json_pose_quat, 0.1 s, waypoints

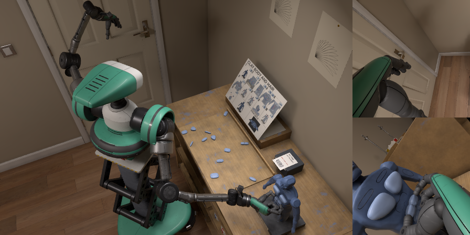R 67 -798 191, 74 -67 0, -67 -74 -3, 27, tips 16 18 106, 16 75 107, 7 45 63, -10 43 56, -22 42 51. L 430 307 629, 0 0 -100, -100 0 0, 96, tips 15 12 123, 21 -106 124, 4 -106 125, -13 -107 122, -28 -104 102. Base. Camera -757 -822 1633, 56 37 -74, 47 -88 -9
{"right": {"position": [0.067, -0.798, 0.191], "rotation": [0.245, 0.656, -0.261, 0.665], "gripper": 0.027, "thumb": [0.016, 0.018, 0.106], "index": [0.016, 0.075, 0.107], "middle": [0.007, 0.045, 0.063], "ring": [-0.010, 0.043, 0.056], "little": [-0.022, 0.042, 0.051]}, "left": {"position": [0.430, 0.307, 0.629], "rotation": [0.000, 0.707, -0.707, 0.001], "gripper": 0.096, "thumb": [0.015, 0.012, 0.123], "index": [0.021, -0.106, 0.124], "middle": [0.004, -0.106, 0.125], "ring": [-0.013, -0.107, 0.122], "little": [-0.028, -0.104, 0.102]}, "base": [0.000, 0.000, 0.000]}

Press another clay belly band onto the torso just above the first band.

{"right": {"position": [0.067, -0.798, 0.190], "rotation": [0.244, 0.656, -0.260, 0.665], "gripper": 0.030, "thumb": [0.015, 0.016, 0.107], "index": [0.016, 0.077, 0.107], "middle": [0.007, 0.044, 0.064], "ring": [-0.011, 0.043, 0.056], "little": [-0.021, 0.042, 0.052]}, "left": {"position": [0.431, 0.306, 0.629], "rotation": [0.000, 0.707, -0.707, 0.000]}}
